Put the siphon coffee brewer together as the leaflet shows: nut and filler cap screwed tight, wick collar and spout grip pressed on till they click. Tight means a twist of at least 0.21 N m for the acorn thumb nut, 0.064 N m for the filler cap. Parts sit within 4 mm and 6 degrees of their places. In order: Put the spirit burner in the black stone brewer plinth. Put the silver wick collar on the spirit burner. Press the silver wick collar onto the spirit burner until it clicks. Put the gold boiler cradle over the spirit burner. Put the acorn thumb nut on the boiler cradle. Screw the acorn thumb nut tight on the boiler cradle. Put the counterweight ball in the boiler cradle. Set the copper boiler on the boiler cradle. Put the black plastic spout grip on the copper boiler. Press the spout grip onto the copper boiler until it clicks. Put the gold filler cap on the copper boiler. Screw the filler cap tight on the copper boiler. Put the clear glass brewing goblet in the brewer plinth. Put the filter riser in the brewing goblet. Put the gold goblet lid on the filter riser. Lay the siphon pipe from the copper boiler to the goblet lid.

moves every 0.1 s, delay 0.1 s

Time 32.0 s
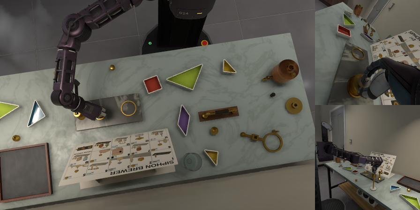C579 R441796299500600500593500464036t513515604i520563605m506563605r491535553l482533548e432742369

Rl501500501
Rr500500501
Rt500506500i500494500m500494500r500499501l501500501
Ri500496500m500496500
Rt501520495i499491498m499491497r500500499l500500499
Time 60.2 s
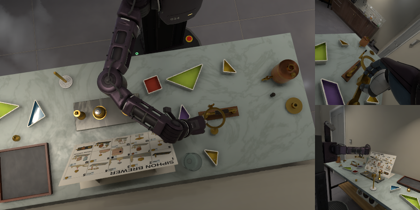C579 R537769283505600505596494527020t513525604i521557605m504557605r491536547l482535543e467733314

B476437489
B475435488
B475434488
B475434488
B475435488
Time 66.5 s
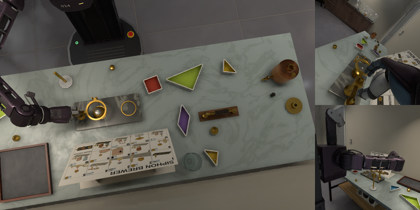C579 R416775294507599509600493506040t513512605i520565605m506565605r492534555l482533550e348737336

R461503488499516501500
R460507488499517501500
R460510487499517502500
R460512487498517502500
R459513487498517502500
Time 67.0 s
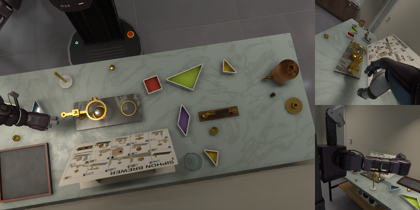C579 R395779287506600505597495477039t513513605i520565605m506565605r492534555l482533550e336737343

R459514487499517502500
R459514486499517502500
R460515487499517502500e488499510
R459516487499517503500e490500509
R459516487499517503500e492503508
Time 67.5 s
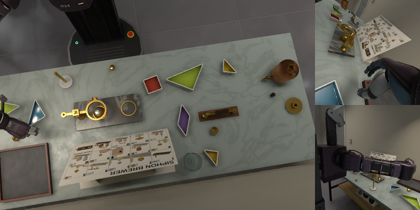C579 R373787280504600502586497448039t513513605i520565605m506565605r492534555l482533550e328738350

R460518487499517502500e494505507
R461518487499516502500
R465516489499514502500
R473514491499512502500
R480512493500509502500
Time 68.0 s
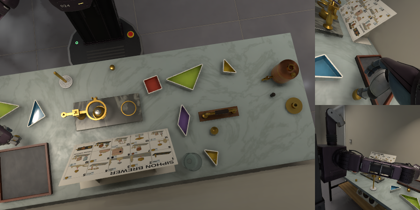C579 R353796273501600500568499427039t513513605i520565605m506565605r492534555l482533550e325741353

R489508496500505501500
R496503499
R499500501499501501500
hold
hold
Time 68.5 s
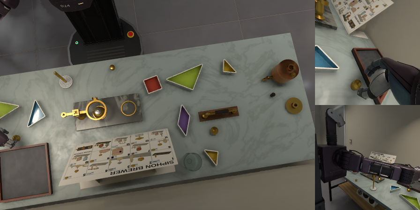C579 R348799271500600500563500422039t513513605i520565605m506565605r492534555l482533550e326742353

hold
R502505501
R503512501501499499500
R502517501
R501518501500500500500
R501516501
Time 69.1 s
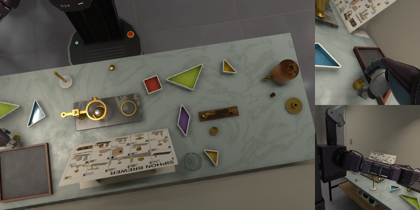C579 R349803271501600501563500423039t513513605i520565605m506565605r492534555l482533550e327745352

R501514501
R501511500
R501509501
R501504501
hold
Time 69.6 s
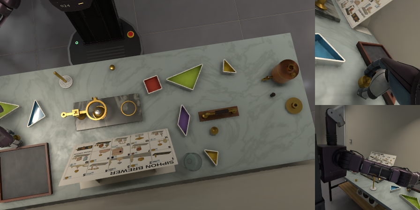C579 R349810271500600500563500422039t513513605i520565605m506564605r492534555l482533550e329748351

Rm499502500
Rt500512500i500489500m499495500
hold
Rt500506500i500495500m500495500
Ri500496500m500495500
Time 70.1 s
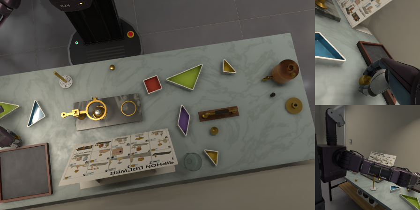C579 R349811271500600500563500422024t513522605i520557606m505560605r492534555l482533550e329748351

Rt500499499i500499500m500495500
Rt500506498i500497499m500499499
Rt501515496i499495498m500497498r500500498l500500498
Rt502522493i499492497m500494497
R501498501t502517495i499492498r500500497
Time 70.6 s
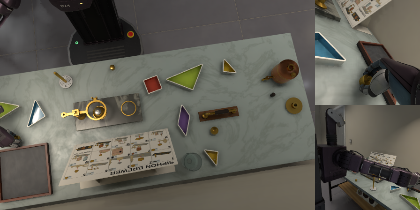C579 R349811271500600500563500422021t513524604i520556605m505558605r492534554l482533549e329748351

R501495501t501511497i499493498m500494498l501500498
R501489501r500500498
R500482501r500500498l500500498
R501478501r500500498l500500498
R501477501t501513497m500493498r500500498
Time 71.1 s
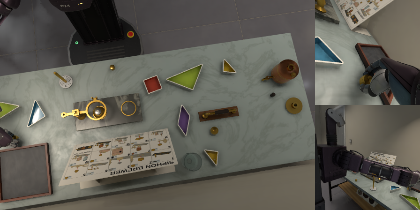C579 R349806271500600500563500422020t513524604i520555605m505558605r492534551l482533546e328747352

R501481501t502515496i499492498r500500498l500500498
Rt502517495i499491498m500492497r500501498
Rt502518494m499491496l500501498
Rt502517494r500501499
Ri498491497r500501499
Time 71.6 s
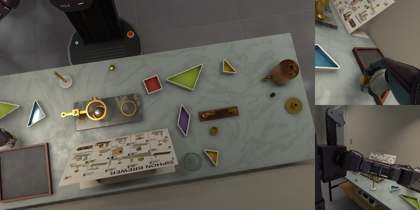C579 R349800271500600500563500422019t513524604i521555605m505557605r492534548l482534543e326744353

R504494502500499500500e499494500
R509487504500496500500
R520480508500492500500
R532476513500487500500m500492497r499501499l500501500
R542474515500483500500
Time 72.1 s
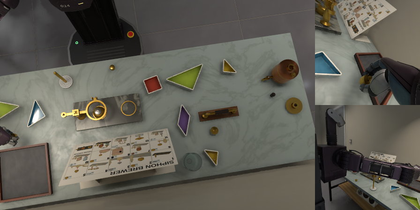C579 R354795273500600500569500428019t513524604i520555605m505557604r492535548l482534543e325741353

R547476517500481500500
R548479517500480500500
R548481517500480500500e509493491
R549481517500480500500e513493487
R549483518501480500500e515494487
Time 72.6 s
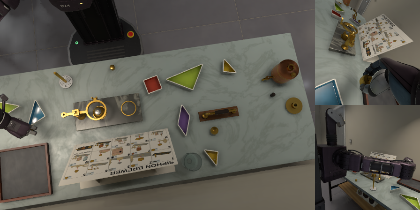C579 R378784281499600500589500455019t513524604i520555605m505557604r491536547l482535543e328737350

R548484518501480499500
R548485517500480499500
R548486517500480500500
R548487518500480500500
R545490517500481500500e527497484
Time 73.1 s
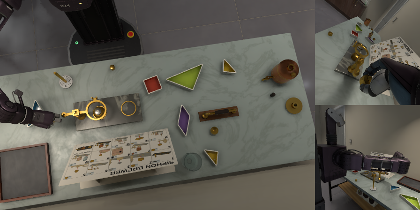C579 R403776290499600500600501490019t513524604i520555605m505557604r491536547l482535543e337735342

R542493516500483500500e526497486
R534497512500486500500e524498488
R523503509500491499500
R513504505500495499500
R505503503
